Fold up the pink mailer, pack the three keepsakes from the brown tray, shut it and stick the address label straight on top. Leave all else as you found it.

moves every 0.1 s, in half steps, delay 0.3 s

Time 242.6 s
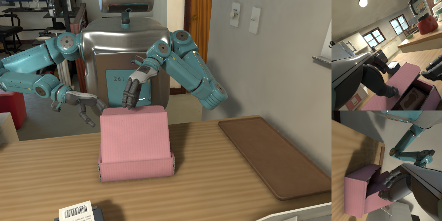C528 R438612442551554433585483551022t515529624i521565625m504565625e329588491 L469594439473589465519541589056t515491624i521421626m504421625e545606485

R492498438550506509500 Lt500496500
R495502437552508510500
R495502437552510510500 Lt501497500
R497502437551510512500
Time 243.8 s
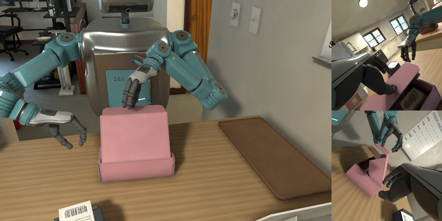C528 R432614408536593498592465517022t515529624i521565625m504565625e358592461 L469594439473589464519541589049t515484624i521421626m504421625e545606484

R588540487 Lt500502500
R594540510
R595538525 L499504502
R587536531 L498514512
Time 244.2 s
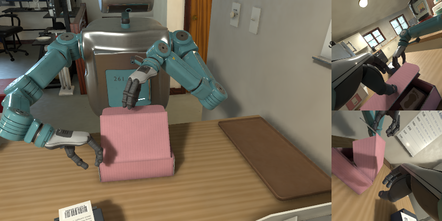C528 R447622396535594500592465516022t515529624i521565625m504565625e378591452 L469594439473589464519541589049t515485624i521421626m504421625e545606485

R568534531 L497526520
R537532532e497520508 L496530522t500503500
R511528529 L497532520500502500500
R498516516 L497534514
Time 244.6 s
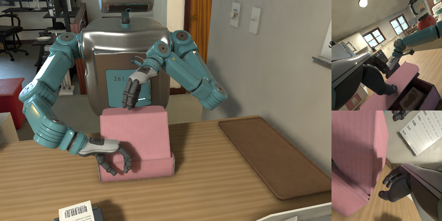C528 R466630400535594499593466516022t515529624i521565625m504565625e389596452 L469595440473589464519541589049t515485624i521421626m504421625e545607485

L500536506
L503540497500500500500t499499500m500498501
L505542485500498500500
L509544474500496500500t500498500m499491504
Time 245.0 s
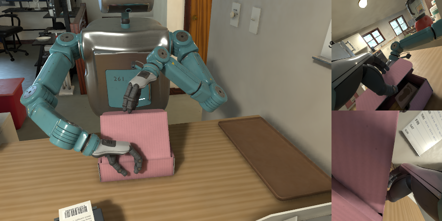C528 R471634405536593498592465515022t515529624i521566625m504565625e387599453 L468601444472589464520542589051t516488624i521421626m504422624e546612489

L513546462500496500500t500495500m498488506
Ri502498501 L516548455498494499500t500494500i500502500m498490507
R501508509t501499500i502497500 L519554454498494499500t501483499i500507499m498492507
L522560457t502470497i500514497m498493507
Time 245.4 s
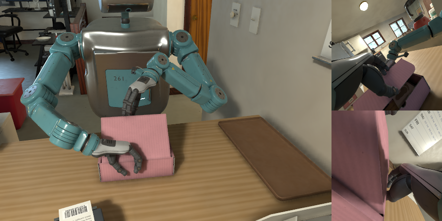C528 R471634405536593498593465515022t515529624i520566625m504565625e388599454 L467606445470587461520545587051t515493624i521421626m506432619e548616493

R501504496500500500500t503499500i503495499 L501502496500500500500t503455492i500520495m498494507
Rt505499500i504495499 L501494496t503451491i499518495
Rt505499500i504496499 Li499516496m499496505
Ri503497500 L503514486t501466491i500504499m500502503
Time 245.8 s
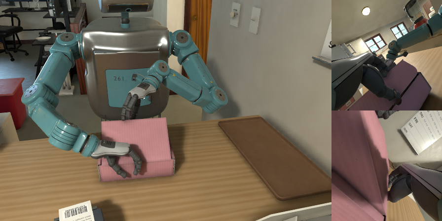C528 R471634403535593497593465513022t511529624i518568626m504565625e389599453 L467610442468585457520550584052t515500624i521427625m506440615e549619498

Lt501482494m500495504
Lt498521507i501484505m499488506
Lt498526507i500482504m499481507
Rt499501500i501499499 Lt498530506i500481503m499478506
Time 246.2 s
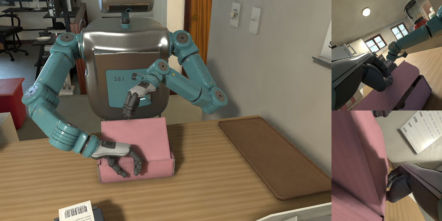C528 R471634403536593498593465512022t516528624i522564625m504565625e389599453 L467608443469584457520551584000t517456617i520444620m505440619e549619497

Rt498501500 Lt498525502m500490501
Lt498520501m500497500
Ri500501500 Lt498515500m500501499
hold
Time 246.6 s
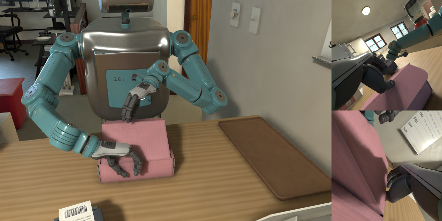C528 R471635403536593498593465513022t517528624i523563625m504565625e388599453 L467609442469585457520550584036t517475623i521426625m504423626e549619497

Lt499504500m500501500
Ri500501501 Lt499500500
Ri499501501 Lt499497500
Lt499495500
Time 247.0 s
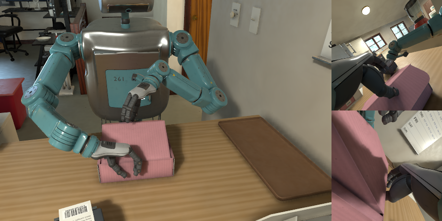C528 R471635403536593497593465513021t515528624i523564625m504565625e388599453 L467609442469585457520550584059t515494624i521421625m504420625e549619497

Ri499501500 Lt499494500
R500500500i499501500 Lt499493501
Lt500494501
Lt500494500
Lt500495500
Lt500495500
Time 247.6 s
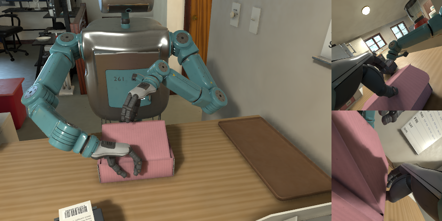C528 R471635403536593497593465513022t515528624i521565626m504565625e388599453 L467609442469585457520550584054t515490625i521421625m504420625e549619497

Lt500497500
L498496499503500499500t499503500i500495501m500496500
L494480498510498497500t499511499i500489500m500490500
L492466499515496495500t500518499i500486500m500486500
L490466505517496495500t500518499
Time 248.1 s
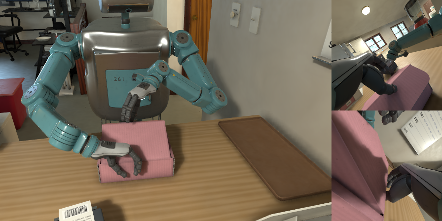C528 R471635403536593497593465513022t515528624i521566626m504565625e388599453 L467609442469585457520550584048t515484625i521421625m504420625e549619497

L490474511515496495500t501509500
L489484519512498496500t500502500i500498500e477478470
L489490526510500497500t500498500
L490494528508502496500
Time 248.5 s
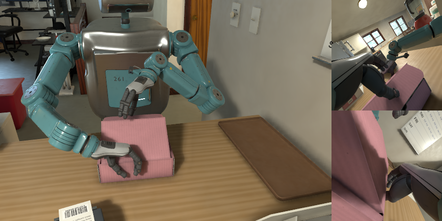C528 R471635403536593497593465513022t515528624i521566626m504565625e388599453 L466604442472589465519541589077t515499624i521408625m504408626e543614489

L491496524505502498500
L495500513
hold
L500500500502500501500
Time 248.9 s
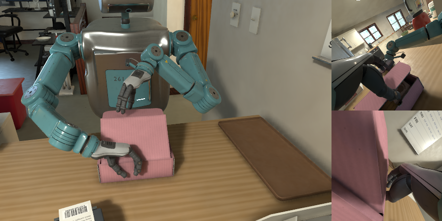C528 R471635403536593497593465513022t515528624i521566626m504565625e388599453 L464601447475592471520534592080t515501624i521406625m504406625e539610484

hold
hold
L504502489498500499500
L507504479
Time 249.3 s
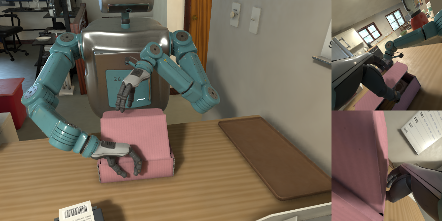C528 R471635403536593497593465513022t515528624i521566626m504565625e388599453 L463601449475593473520533592080t515501624i521406625m504406625e537610484

L509506476497500501500
L509508476
L507516481497500501500
L503524486496500501500
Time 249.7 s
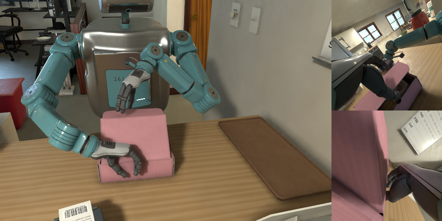C528 R471635403536593497593465513022t515528624i521566626m504565625e388599453 L464601447475593472521533592080t515501624i521406625m504406625e538610484

Ri500499499 L502528488496498501500
L503530486t500498501
L503528486497500501500
L503526486497500501500
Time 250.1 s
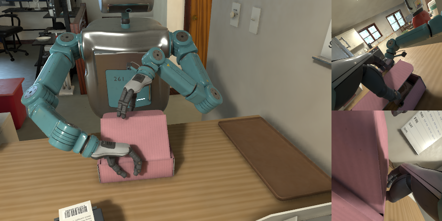C528 R471635403536593497593465513022t515528624i521566626m504565625e388599453 L465604443474592471520535591081t515502624i521406625m504406625e541612487

L503518491
Ri501501501
Li500503501
Lt499491501i500507501m500503500
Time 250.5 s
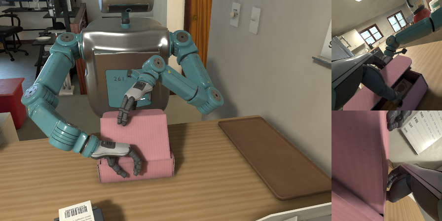C528 R471635403536593497593465513021t515528624i521565625m504565625e388599453 L466610440474591468519537591084t516503624i521404625m504406625e543616491

Lt499486501i500510501m500504500
Lt499482501i500513501m500506500
Lt499489501i500509501m500504500
L499502497511502498500t499499501i500503501m500501500
L496500499521504495500t500504500i500499500m500499500
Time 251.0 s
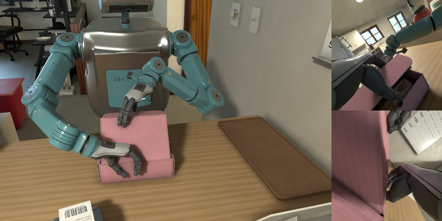C528 R471635403536593497593465513022t515528624i521566626m504565625e388599453 L466610440474591467519538590082t517502624i521403625m504405625e544616491

L494500498524506492500t500504500i500499500m500499500
L492500499524506492500t500502500i500499500m500498500
L492500499526506492500t499501500i500499500m500498500
L494498500526506492500t499503500i500500501m500495500e484472473
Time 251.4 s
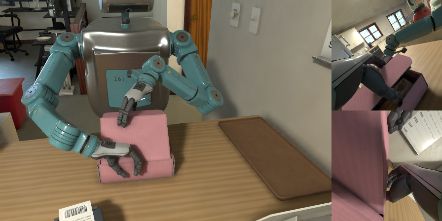C528 R471635403536593497593465513022t515528624i521565626m504565625e388599453 L466610440474593472520533592085t517503624i521402625m504404625e542615489

L494498500524506494500t498505499i501496500m501491501
L494502500522506493500t497504499m501492501
L495512496510504497500i502499500m501494501
L501522492497500501500t497498500
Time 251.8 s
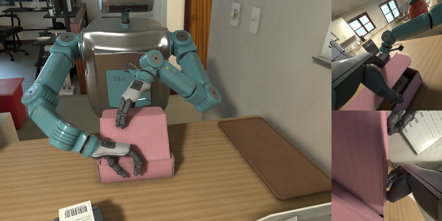C528 R471635403536593497593465513022t515528624i521565626m504565625e388599453 L465609440479597488524517596096t518510623i520397624m503399624e539610484

L504528489488498504500i501503501m501500500
L505532485488498504500t497495501i500505501
L507532481490498503500t497495501i500507502m500503500
Ri500500499 L506530479496500501500t497494502i499510503m500504501
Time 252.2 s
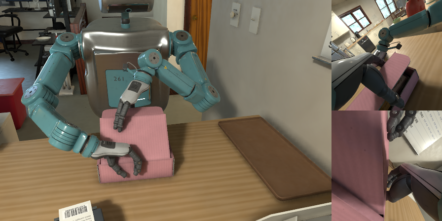C528 R471635403536593497593465513022t515528624i521565626m504565625e388599453 L464610440480598493525512596096t516516621i522390622m504389625e538609483

L506528477t497493502i499512504m499505501
L504528478t497491503i499515505m499505501
Ri500501500 L503522484t498489503i499517505m499506501
L502516494t498489503i498519505
